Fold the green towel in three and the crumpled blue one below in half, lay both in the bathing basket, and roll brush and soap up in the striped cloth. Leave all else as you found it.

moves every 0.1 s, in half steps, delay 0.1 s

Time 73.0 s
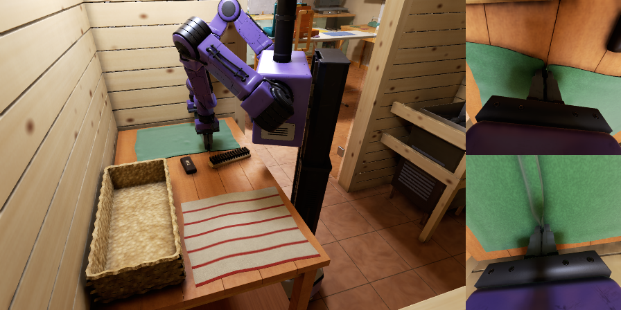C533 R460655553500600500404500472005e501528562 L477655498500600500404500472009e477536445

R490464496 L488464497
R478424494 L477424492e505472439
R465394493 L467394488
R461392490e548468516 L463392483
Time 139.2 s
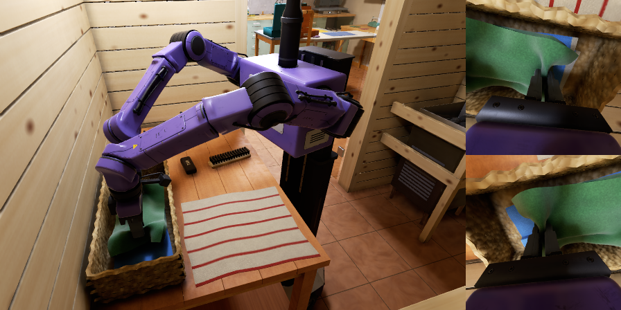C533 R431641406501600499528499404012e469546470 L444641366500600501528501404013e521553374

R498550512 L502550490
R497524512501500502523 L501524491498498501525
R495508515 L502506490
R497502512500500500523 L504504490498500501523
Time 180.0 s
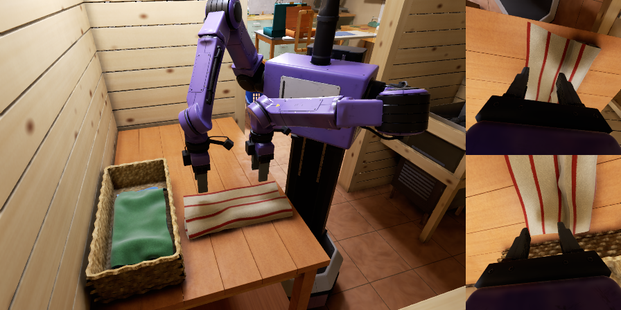C533 R479637411500600500527500404055e498522467 L527637424500600500527500404056e590558374

R493592525 L515592526e478552499
R498584510 L507584510e480552500
R499568503500500500489 L503568503500500500489e484542503
R501538497 L504540498e494522501
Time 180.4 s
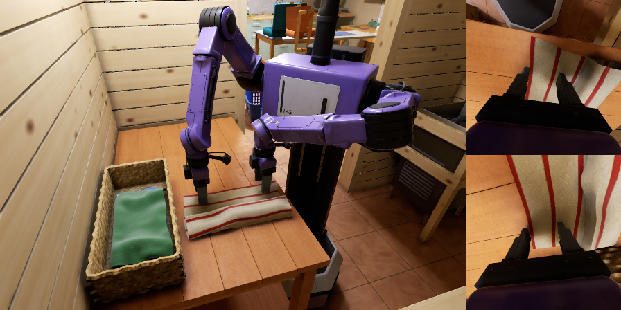C533 R478653415500600500527500404055e494528461 L529653429500600500527500404053e586567374

R502516495500500500482 L502516495500500500489
R503508492 L503506492
R502506490500500500490 L502506488500500500490
R502506488 L503506486
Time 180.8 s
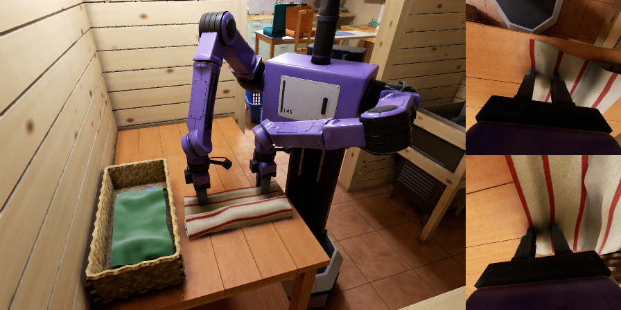C533 R478656415500600500527500404033e493532458 L530656429500600500526500404034e585569374

R503506488499500498490 L503506486500500500490
R504506490499500498490 L503506488499500498490
R502506490499500498493 L502506488499500498493
R502506490500500500493 L502506488499500498493
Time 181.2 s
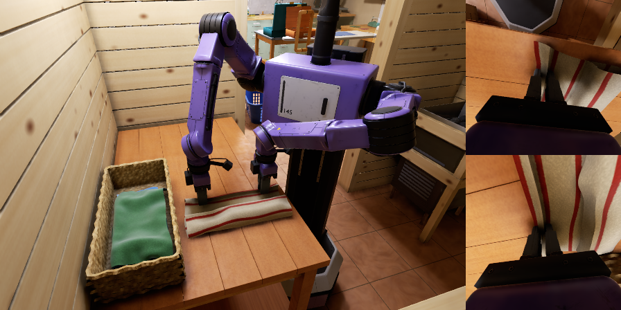C533 R479656413500600500527500404005e493532458 L530656427500600500526500404005e587569373

R502506490 L502506488
R502506490 L502506488
hold
hold
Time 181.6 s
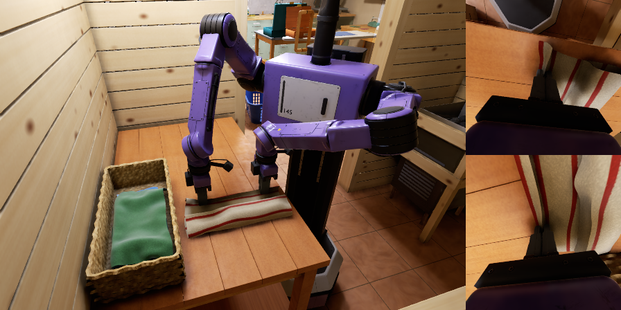C533 R479656412500600500527500404005e494532457 L531656426500600500526500404005e588569373

hold
R502484475504500500500 L501474478505500502500e529494486
R504462453510500502500 L502444458510500504500e558486473
R510446431515500505495 L507426440515500505495e581484466
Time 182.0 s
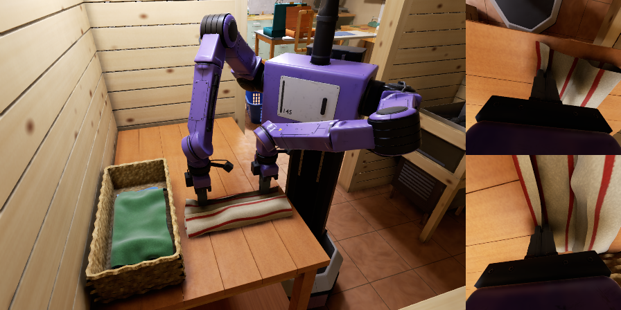C533 R479654409500600502527502404004e495533456 L531653423499600502526502404004e589569372

R518446425517500504500 L515434433515500505500
R523458421517500504500 L521452426517500504500
R523474416515500505500 L523472421517500504500
R526492413515500505500e516568450 L523490416514500503500
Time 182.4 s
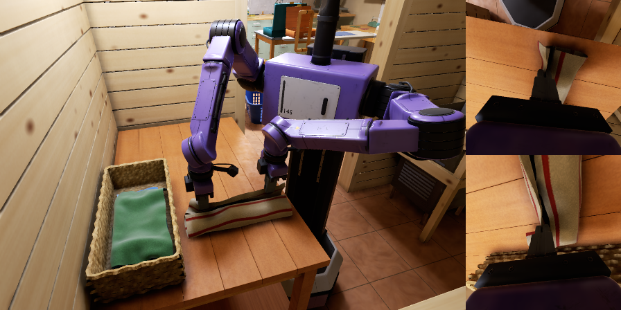C533 R482645395497599513526513404002e501536451 L534642410496599513526513404002e605567366

R527504415515498505500e501584452 L524504418514500503500
R523514427513500505500e493594453 L522516430514500503500
R516520441512500503514e498594464 L518520445512500503514
R509516464e498568475 L509516466508500503500
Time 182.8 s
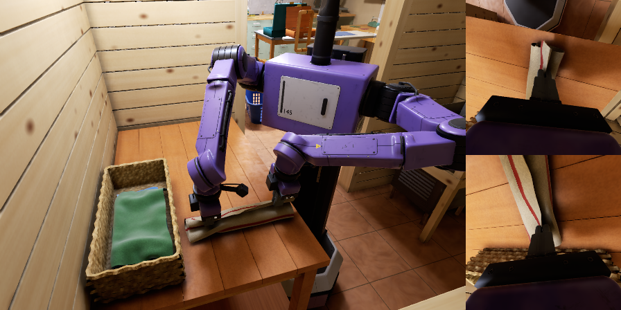C533 R487645381494597522526523406002e502551441 L538642397494598521526522406002e620571363

R505510481e495538489 L505510481
R507506480e495530493 L505506481
R509508470496500502500e502540490 L509508470497500499500
R510510463491500499500 L512508462492500497500
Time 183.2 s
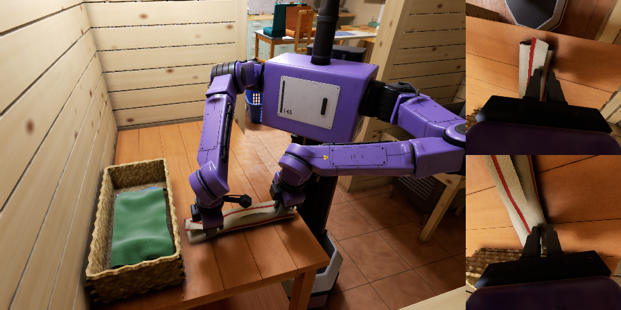C533 R489648374494597525526526407016e501561438 L539645391493597525525526407016e624574363

R510504463485500495515 L512502462485498495515
R506470473478500494500 L509472475477498492500e494472502
R501436491473500492520 L502438490473500492509e487452505
R493412520475498493500 L494422518475500493500e475442508
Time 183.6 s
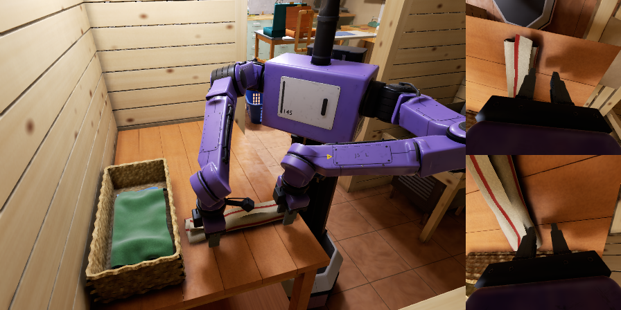C533 R490646368496599515526515405041e501563437 L541643384496599515527515405041e625572363

R489412546481496495509 L488424542481498495509e466438512
R483414562485496495500 L483432557485496495500e457440516
R482424564490498496500 L483438557490496496500e458444518
R486448545494498496500 L489458540494498496500e471464512
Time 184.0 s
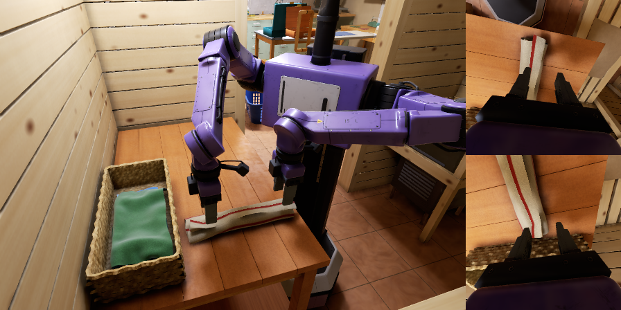C533 R488630376499600501529502404050e496541449 L539629392499600502529502404050e619561365

hold
hold
R501502497
hold
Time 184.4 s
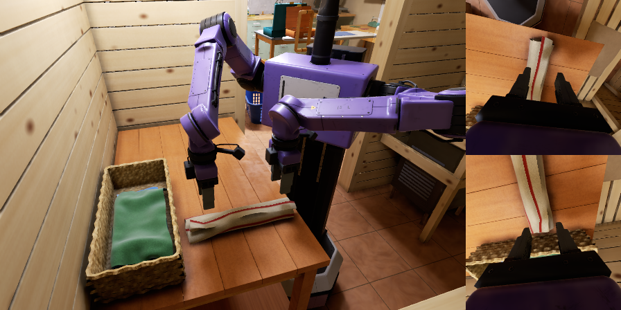C533 R487625380500600499529499404050e494533456 L538625395500600500529500404050e615556366

hold
hold
hold
hold
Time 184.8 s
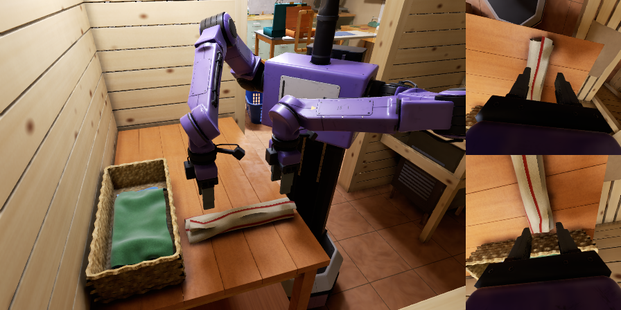C533 R487625381500600500529500404050e494533456 L538625396500600500529500404050e615556366

L500500500
hold
hold
hold
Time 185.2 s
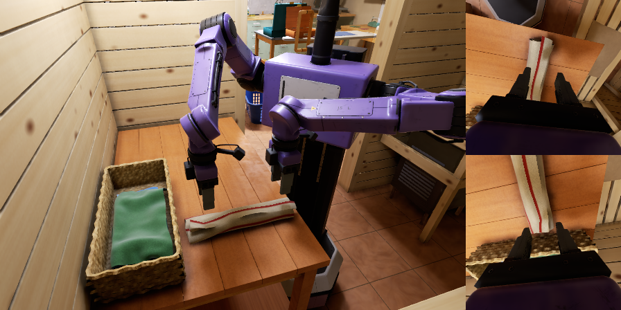C533 R487625381500600500529500404050e494533456 L538625395500600500529500404050e615556366

hold
hold
hold
hold
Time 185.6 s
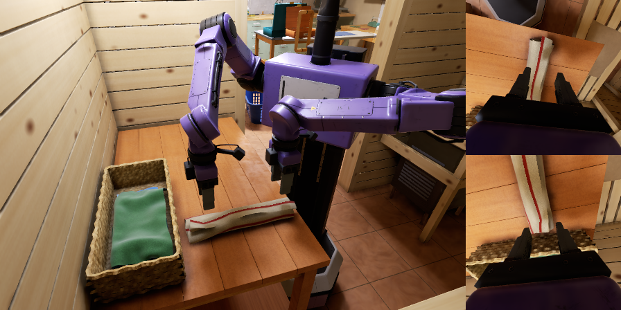C533 R487625381500600500529500404050e494533456 L538625395500600500529500404050e615556366

done
